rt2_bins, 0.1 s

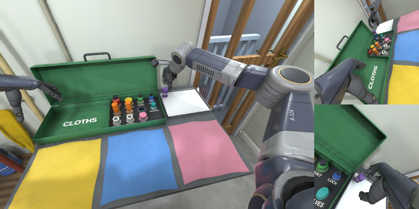R 669 -192 113, -1 0 -100, 100 0 -1, 46, tips 15 16 124, 24 77 126, 6 77 125, -10 40 66, -21 39 60. L 502 295 203, 0 0 -100, -71 71 0, 96, tips 15 12 123, 21 -106 124, 4 -106 125, -13 -107 122, -28 -104 102. Base. Head -12 42. Camera 115 -17 499, 72 -15 -67, -21 -98 0

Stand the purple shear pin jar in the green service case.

0 138 127 124 128 128 128 132 128 128 128 128 128 128 128 128 128 128 128 128 128 128 128 128 128 128 128 128 128 0 128 128 128 128 128 128 128 128 128 128 128 128 128 128 128 128 128 128 128 128
